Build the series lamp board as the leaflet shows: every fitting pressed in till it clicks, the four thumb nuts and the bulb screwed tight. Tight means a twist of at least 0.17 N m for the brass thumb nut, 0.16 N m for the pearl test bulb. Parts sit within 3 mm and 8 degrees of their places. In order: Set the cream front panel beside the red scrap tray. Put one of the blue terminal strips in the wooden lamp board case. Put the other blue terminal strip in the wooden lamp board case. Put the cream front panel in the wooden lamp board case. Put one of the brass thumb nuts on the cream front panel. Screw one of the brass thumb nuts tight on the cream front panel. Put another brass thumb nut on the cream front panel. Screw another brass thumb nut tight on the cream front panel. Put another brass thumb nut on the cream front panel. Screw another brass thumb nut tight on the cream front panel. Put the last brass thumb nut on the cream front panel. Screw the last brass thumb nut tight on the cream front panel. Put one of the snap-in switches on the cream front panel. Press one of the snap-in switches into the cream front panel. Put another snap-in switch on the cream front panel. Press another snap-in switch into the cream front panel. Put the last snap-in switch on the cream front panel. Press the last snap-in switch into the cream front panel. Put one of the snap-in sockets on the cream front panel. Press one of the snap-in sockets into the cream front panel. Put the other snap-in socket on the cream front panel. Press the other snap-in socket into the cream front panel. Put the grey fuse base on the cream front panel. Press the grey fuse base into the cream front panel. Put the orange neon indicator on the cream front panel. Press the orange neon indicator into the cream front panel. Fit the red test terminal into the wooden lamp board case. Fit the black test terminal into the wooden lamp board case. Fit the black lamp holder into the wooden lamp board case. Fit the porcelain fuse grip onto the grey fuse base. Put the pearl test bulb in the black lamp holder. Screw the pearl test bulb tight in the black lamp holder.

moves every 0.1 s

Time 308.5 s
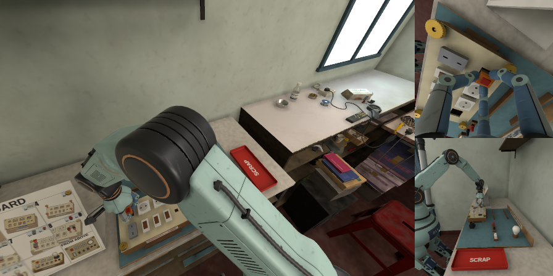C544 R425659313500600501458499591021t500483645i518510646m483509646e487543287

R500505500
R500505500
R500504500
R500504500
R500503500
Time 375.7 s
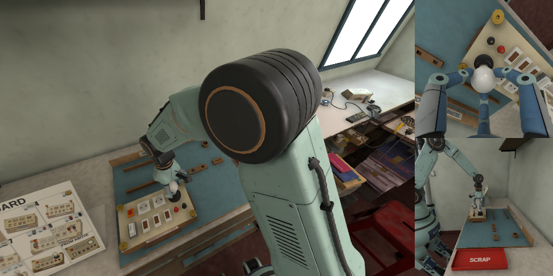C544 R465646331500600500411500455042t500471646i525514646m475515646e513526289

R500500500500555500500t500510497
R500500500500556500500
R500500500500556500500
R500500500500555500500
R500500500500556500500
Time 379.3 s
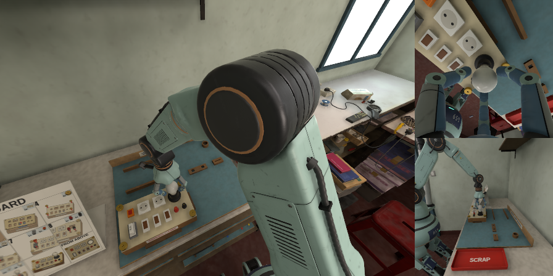C544 R465646331501600500560499580053t500466646i530517646m470517646e513526289

R500500501500445500500t500499500
R500500500500444500500
R500500500500445500500
R500500500500445500500
R500500500499444500500
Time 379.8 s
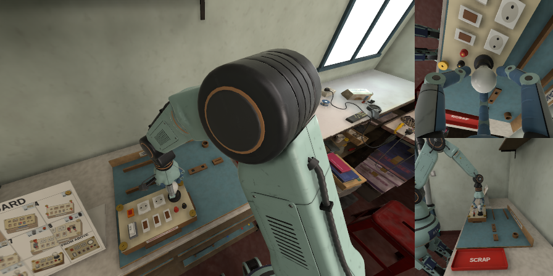C544 R465646331500600500460500592053t500465646i530517646m470517646e513526289

R500500500499445500500
R500500500500445500500
R500500500500445500500
R500500500500444500500
R500500500500444500500
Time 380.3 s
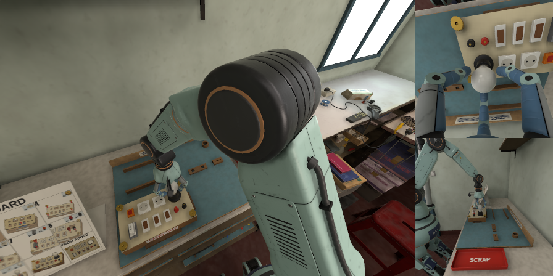C544 R465646331500600500401500511053t500465646i530517646m470517646e513526289

R500500500500445500500
R500500500500444500500
R500500500500445500500
R500500500500445500500
R500500500500444500500
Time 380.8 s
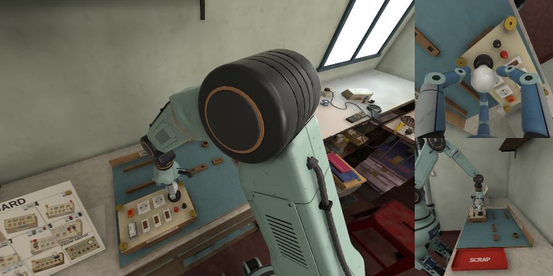C544 R465646331500600500442500419053t500465646i530517646m470517646e513526290

R500500500500445500500
R500500500500445500500
R500500500500445500500
R500500500500450500500
R500500500500458500500
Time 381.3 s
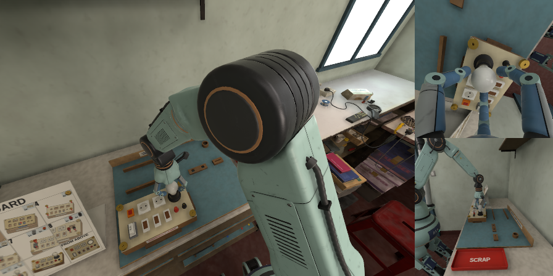C544 R465646331501600499536499407053t500465646i530517646m470517646e513526290

R500500500500475500500
hold
hold
hold
Rt500504500i496498500m504498500
R500500500500501500500
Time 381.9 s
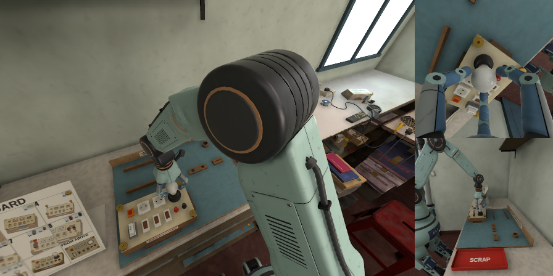C544 R465646331501600499549499413050t500467646i528516646m472517646e513526290

R500500500500503500500t500504500i496498500m504498500
R500500500500506500500t500504500i496498500m504497500
R500500500500517501500t500499500i501500500m504497500
R500500500501531501500t500503499i495497498m505497498
R501500500500544500500t500508497i489494496m509494496
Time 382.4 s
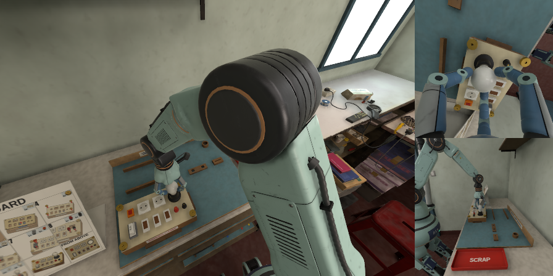C544 R465646331500600500515500401044t500469646i526514646m475515647e513526289

R501500500500552500500t500512496i485493494m513492494
R501500500500555500500i486494495
R500500500500555500500t500510497i487493495
R500500500500556500500m513492494
R501500500500556500500
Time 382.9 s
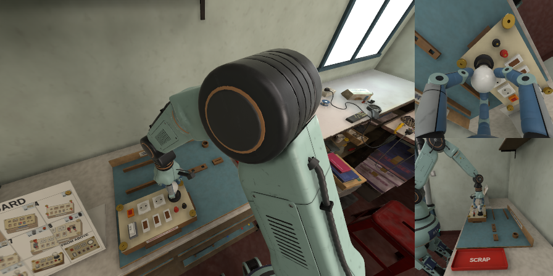C544 R465647331500600501422500437042t500470646i525514646m475515646e513526289

R501500500499556500500
R501500500499555500500
R501500500500556500500
R500500500500555500500
R501500500500556501500
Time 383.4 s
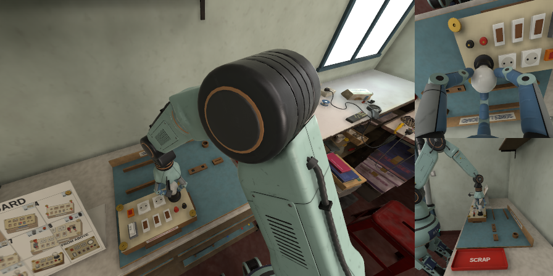C544 R465647331500600500407500537042t500471646i525515646m475515646e513526290

R501500500500556501500
R501500500500555500500
R500500500499555500500
R500500500499555500500
R501500500500554500500
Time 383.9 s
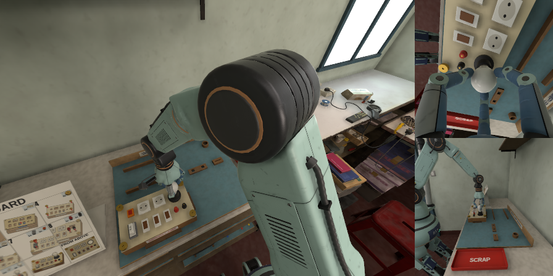C544 R465647331500600500486500599042t500471646i525514646m476515646e513526290

R501500500500549500500
R500500500500544500500m512491495
R500500500500537500500
R501500499500532500500
R501500500500530500500
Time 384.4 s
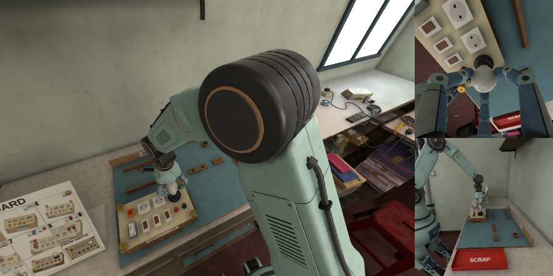C544 R465647331500600500556500583042t500470646i526513646m476516646e513526290

R500500500500529500500i485495495m511490495
R500500500500530500500
R500500500500530500500i484497495m509489495
R500500500500530500500
R500500500500528500500i482500495m508485495
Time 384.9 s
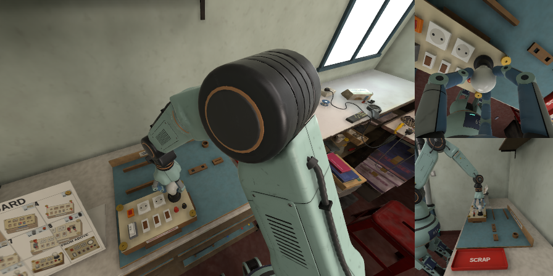C544 R465647331500600500591500541042t500470646i525512646m479520646e513526289

R500500499500518500500i483502495m507482495
R500500499
hold
hold
R500500499500511500500
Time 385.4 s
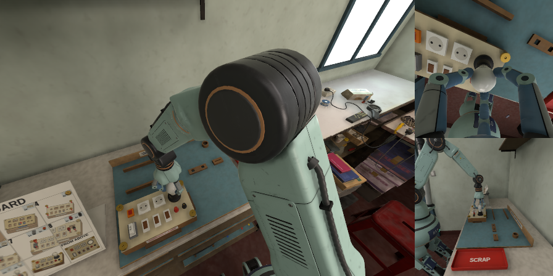C544 R465647331500600500595500530042t500470646i525513646m476515646e513526289

R500500500500519500500
R500501500500514500500
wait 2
Rt500507498i489497497m507492497
Rt500502499i495500499m502496499
R500500500t500499500i501501500m499500500
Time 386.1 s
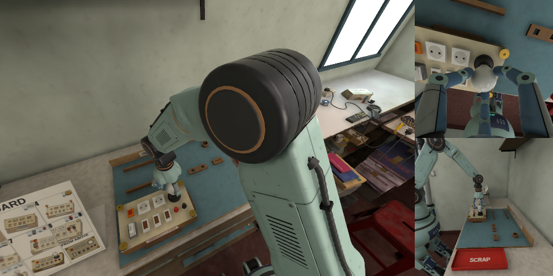C544 R465647331500600500599500515043t500469646i527512646m477517646e513526290

Rt500497500i502502500m497501500
Rt500495500i504503500m495502500
Rt500483500i514511500m483508500
Rt500473500i523516500m474513500
Rt500466500i529519500m468516500
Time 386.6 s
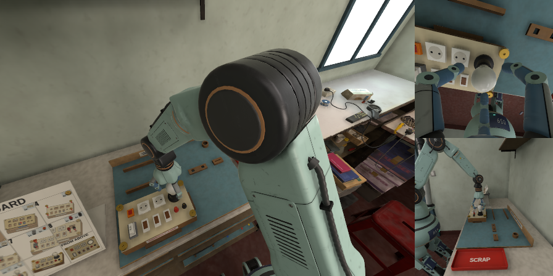C544 R465647331500600500599500514088t500446647i545525647m456527647e513526289

Rt500468501i528518501m471515501
Ri521513499m479512499
Rt500491500
Rt500495499
Rt500497499m498501500
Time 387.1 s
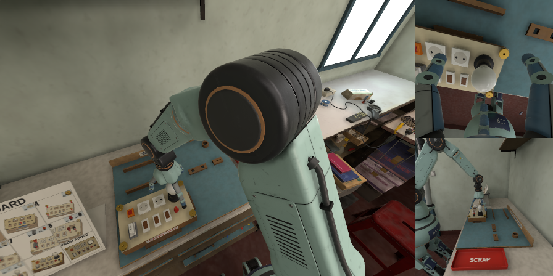C544 R465647331500600500599500514142t500418647i570541646m430541646e513526289

Rt500499499
hold
hold
R500498500
R500494500
R500489500
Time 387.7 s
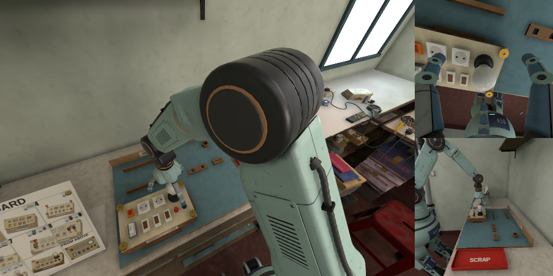C544 R465646331500600501599500514142t500418646i571541646m429541647e514525289

R500485500
R500480500500499500500
R501469499500494500500
R503460497500487500500
R507458493500473500500
